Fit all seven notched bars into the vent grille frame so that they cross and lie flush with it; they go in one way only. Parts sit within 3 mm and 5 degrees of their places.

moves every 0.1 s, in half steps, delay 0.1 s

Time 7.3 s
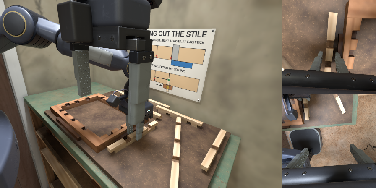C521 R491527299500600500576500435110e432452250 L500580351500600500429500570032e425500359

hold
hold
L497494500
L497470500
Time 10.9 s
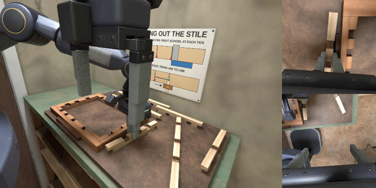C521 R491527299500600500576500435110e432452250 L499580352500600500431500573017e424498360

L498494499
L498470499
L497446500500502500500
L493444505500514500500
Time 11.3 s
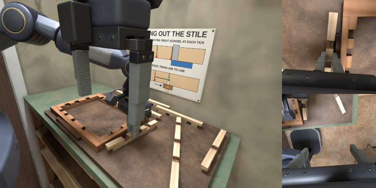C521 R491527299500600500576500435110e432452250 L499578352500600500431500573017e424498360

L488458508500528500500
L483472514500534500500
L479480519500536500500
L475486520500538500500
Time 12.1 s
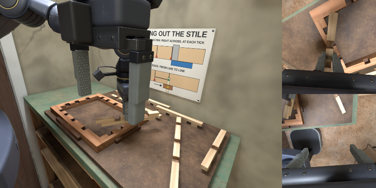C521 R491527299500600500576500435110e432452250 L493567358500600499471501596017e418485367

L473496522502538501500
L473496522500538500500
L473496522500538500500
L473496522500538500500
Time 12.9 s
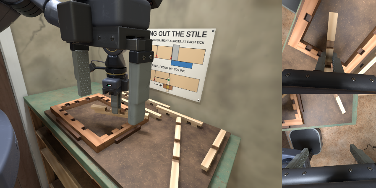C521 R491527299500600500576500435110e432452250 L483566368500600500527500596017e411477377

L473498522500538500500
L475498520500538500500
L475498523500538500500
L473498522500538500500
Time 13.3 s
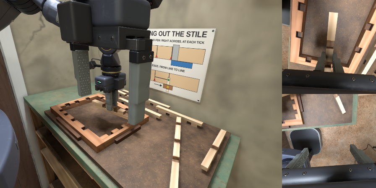C521 R491527299500600500576500435110e432452250 L478566372499600500554500584017e407474383

L473498522500538500500
L473498522500540500500
L476498522500540500500
L476500522500538500500
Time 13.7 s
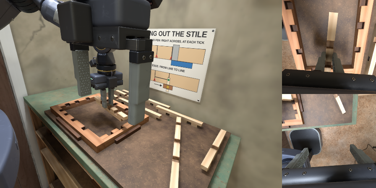C521 R491527299500600500576500435110e432452250 L472566377499600500577501564017e403472389

L475498520500538500500
L473498522500538500500
L473498522500538500500
L473498522500538500500
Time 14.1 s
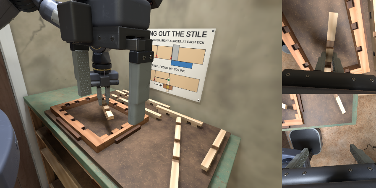C521 R491527299500600500576500435110e432452250 L467566382499600500592501539017e399471394

L473500522500538500500
L476500522500538500500
L476498522500538500500
L473500522500540500500
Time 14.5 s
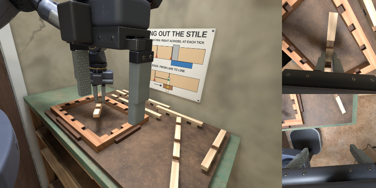C521 R491527299500600500576500435110e432452250 L462566387499600500599501511017e395470400

L473500522501538498500
L475500520500538500500
L475500520500538500500
L475502523500536500500
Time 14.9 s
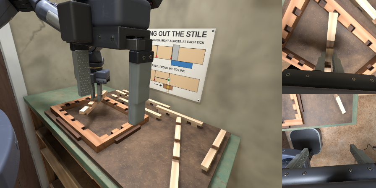C521 R491527299500600500576500435110e432452250 L457567391500600501598501482017e390470404

L473504522500538500500
L475506520500538500500
L477508520500536500500
L480512517500536500500
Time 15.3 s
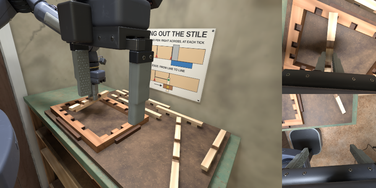C521 R491527299500600500576500435110e432452250 L452568396500600501589501455017e385470409

L483518514500536500500
L489516506498522499500
L495512503
L497506500500500500500
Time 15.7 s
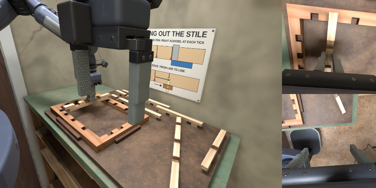C521 R491527299500600500576500435110e432452250 L449571399500600500576500435017e383472413

hold
hold
hold
L497502497
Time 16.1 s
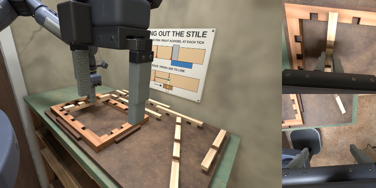C521 R491527299500600500576500435110e432452250 L449572399500600500576500435017e383473413

L497508497
L497514497
L497518500
L497518500
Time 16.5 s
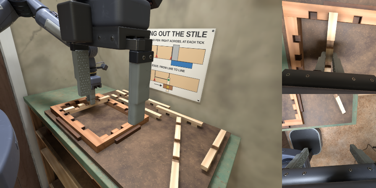C521 R491527299500600500576500435110e432452250 L449575399500600500576500435017e384474413

L497516500
L497514500
L497514500
L498514499
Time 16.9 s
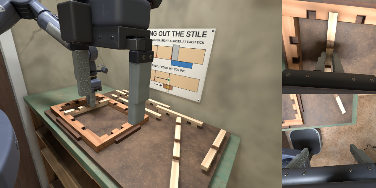C521 R491527299500600500576500435110e432452250 L449578399500600500576500435017e386475414

L498508499
hold
hold
L497502500497500500515
hold
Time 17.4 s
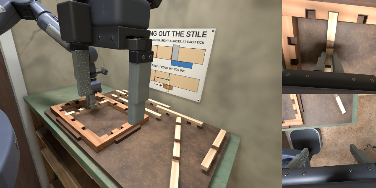C521 R491527299500600500576500435110e432452250 L449580399500600501576500435017e386476414

hold
hold
hold
L498500499500500500500
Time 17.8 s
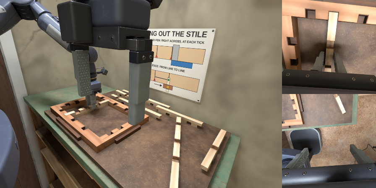C521 R491527299500600500576500435110e432452251 L449580399500600500576500435031e386476414

R499500502500500500460 L498494499
R515516516500498500460 L494468500
R534534534500496500460 L488440505500498500500
R547546546500492500500 L465430520500496500500
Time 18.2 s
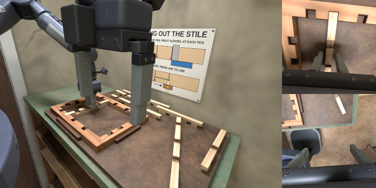C521 R492528300499600500576501435110e433451253 L449578399500600500576500435032e385475414

R552548550501488498460 L440438533500492500500
R553550551500484497460 L422452541500488500500
R556552551500482497460 L414464545500484500500
R556552551501480498500 L411470548499480502500
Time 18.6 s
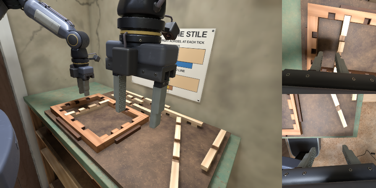C521 R503539311499600500581501442070e443445277 L438565405501600501580500440032e371466414

R555552550501480498500 L413474546499478502500
R555554553501478498500 L410476546500476500500
R555554553501478498500 L410476546500476500500
R555552550501480498500 L413476546499476502500
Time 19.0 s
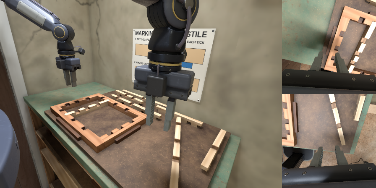C521 R516551322499600499589500455032e455448301 L419559416501600500588499453032e352458411

R553554551501482498500 L411476548499476502500
R553558551501484498500 L411476548502476501500
R547560543501486498500 L414476545502480501500
R533558532501490498500 L413476546499482502500
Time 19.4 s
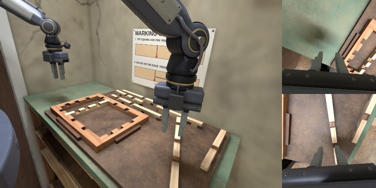C521 R528563333500600499595500467032e468458314 L400554426501600500595500470032e337453404

R520548520501494498500 L415476543499484502500
R509532508 L429480536500490500500
R502518501 L444484528500494500500
L468488515
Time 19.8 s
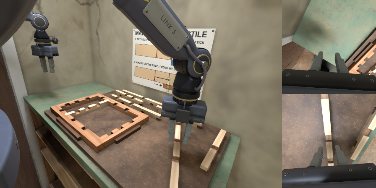C521 R533574338500600499596500473032e475466320 L383549435500600500598500481032e328450396

L490488505502498501500
hold
hold
hold
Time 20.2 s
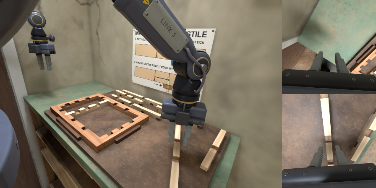C521 R533575338500600500596500472032e476466320 L379547438500600500598500483032e327449394

hold
hold
hold
R497498497 L500502497
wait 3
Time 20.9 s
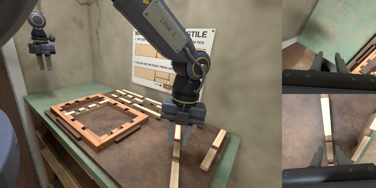C521 R533574338500600500596500472032e475466320 L379548437500600500598500483032e327449394

R500516500
R503532500
R502536501 L498498499
R500528500
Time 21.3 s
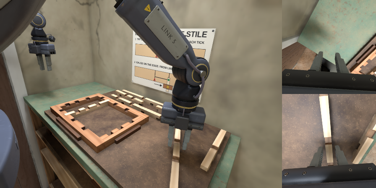C521 R534579338500600500596500472032e477468321 L379548437500600500598500483032e327449394

R497514497
hold
hold
R500498500500500500468
hold
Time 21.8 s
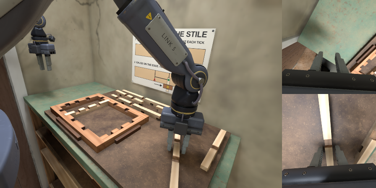C521 R534582338500600500596500472032e479470321 L379547437500600500598500483032e327449394

hold
hold
hold
hold
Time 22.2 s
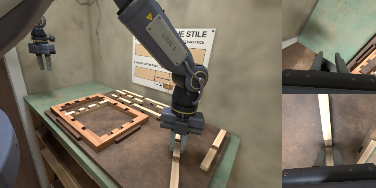C521 R534582338500600500596500472018e479470321 L379547437500600500598500483032e327449394

R498494499
R498466499
R493438502501496498500e474468491
R463434513502484501500e459456489
R428448528500472500500
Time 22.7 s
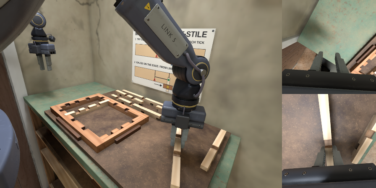C521 R533575339501600500596499474018e476466320 L379547437500600500598500483032e327449394

R409468538500466500500
R401486541500462500500
R395496542499460502500
R395498542499462502500
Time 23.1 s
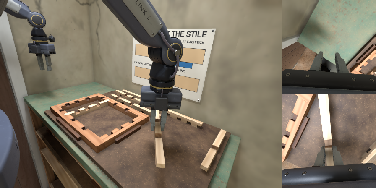C521 R515568346501600500600499498018e465456318 L379547437500600500598500483032e327449394

R398498541502462501500
R398500541502462501500
R397500543500462500500
R398500541500462500500e460488516
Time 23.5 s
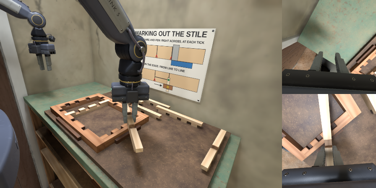C521 R493568356500600500596500527018e456452317 L379547437500600500598500483032e327449394

R395498542500462500500
R397500540500462500500
R398504539502462501500
R405510537500462503500
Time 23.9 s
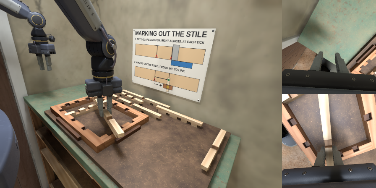C521 R471568365501600500585499553018e448449321 L379547437500600500598500483032e327449394

R424518530499464502500
R449524519500468500500
R477520509502480501500
R493512502502492501500
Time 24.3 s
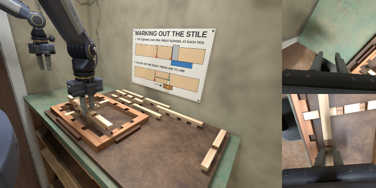C521 R455572372500600499568500574018e444450327 L379548438500600500598500483032e327449394

R500506497
hold
hold
hold
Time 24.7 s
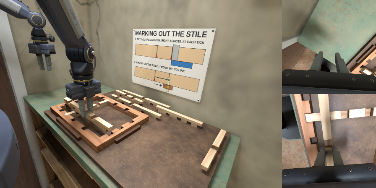C521 R454574372500600500565500576018e444451328 L379547438500600500598500483032e327449394

hold
hold
R501498498
hold
R501498498
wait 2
R498504499500500497500
R498510499
R497514497
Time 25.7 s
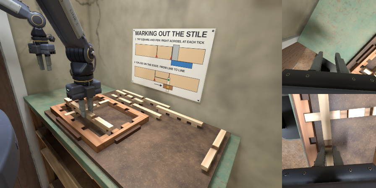C521 R454575372501600500565500576018e444451329 L379547437500600500598500483032e327449394

R500518497
R500518497
R500516497
R498514499
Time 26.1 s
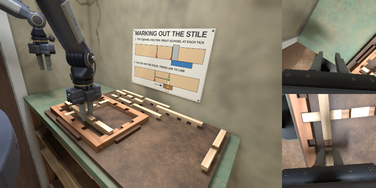C521 R454579372501600500565500576018e444453332 L379548438500600500598500483032e327449394

R498514499
R500512497
R500508497
R500504497498500499500
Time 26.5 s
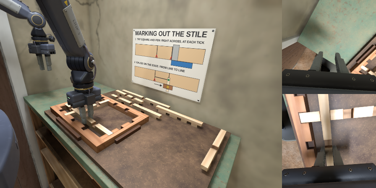C521 R454582372501600500565500576018e445455334 L379547438500600500598500483032e327449394

hold
hold
R500506497498500499514
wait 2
R501504498
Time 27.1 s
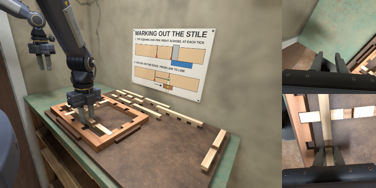C521 R453582372501600499565500576030e445455335 L379548437500600500598500483032e327449394

hold
hold
R498480499
R500450500
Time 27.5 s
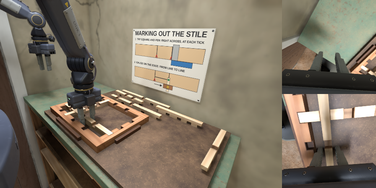C521 R454582372501600499565500576032e445455336 L379547438500600500598500483032e327449394

R510434516
R527438545e499490483
R544452572500502500500e507510514
R550474586e516526540
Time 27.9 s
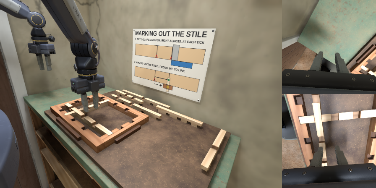C521 R458569379501600499565500576032e444451329 L379547437500600500598500483032e327449394

R552492590502502501500e521540555
R552498593502504501500
R552498593
R553498591503504500500
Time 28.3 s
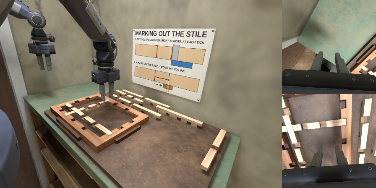C521 R469567399500600499567500574032e448459340 L379548438500600500598500483032e327449394

R556500594503504500500
R555500592
R553502591501504498500
R549508584
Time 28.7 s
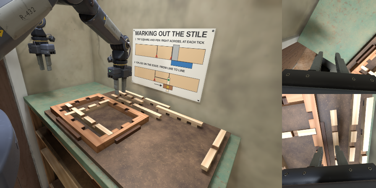C521 R481567420500600499569500573032e453474352 L379547438500600500598500483032e327449394

R542514574503502500500
R532524554
R521530534
R510524516
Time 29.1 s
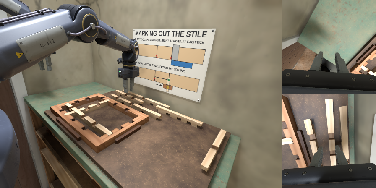C521 R489572434500600499570500572032e457495363 L379548438500600500598500483032e327449394

R505514504
hold
hold
hold
hold
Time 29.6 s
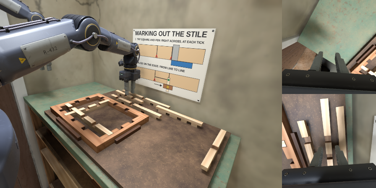C521 R490575435500600500570500572032e458501365 L379547438500600500598500483032e327449394

R497514497500502500500
R497532497
R498536496
R500526497
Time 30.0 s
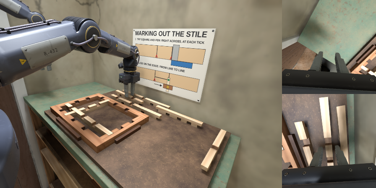C521 R490579435500600500570500571032e458502366 L379548438500600500598500483032e327449394

R500512497
hold
hold
R500498497502500501468
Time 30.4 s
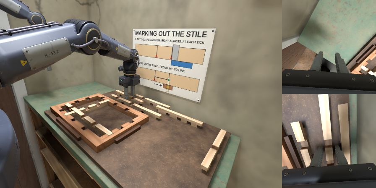C521 R490582435500600500570500571032e458504366 L379548438500600500598500483032e327449394

hold
hold
hold
hold
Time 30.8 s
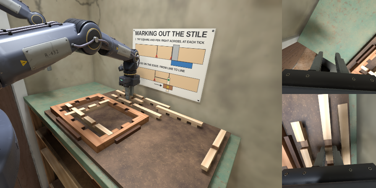C521 R490582435500600501570500571018e458503366 L379548438500600500598500483032e327449394

hold
R498494499
R498470499
R498444496500498500500
R496438486500488500500
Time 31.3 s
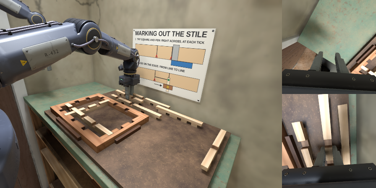C521 R490580435500600500570500571017e458503366 L379548438500600500598500483032e327449394

R494454474500476500500
R491468461500468500500
R490480454498468499500
R488488450500466500500
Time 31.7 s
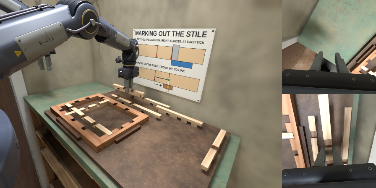C521 R489570431500600501559500581017e458491361 L379548438500600500598500483032e327449394

R488492450500464500500e499448467
R488494450499462502500
R486496449499462502500
R488498447500462500500
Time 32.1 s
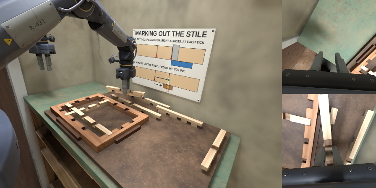C521 R486568421500600500535500594017e458479354 L379547438500600500598500483032e327449394

R489498448500462500500
R488498450500462500500
R488498450500462500500
R488498450500462500500
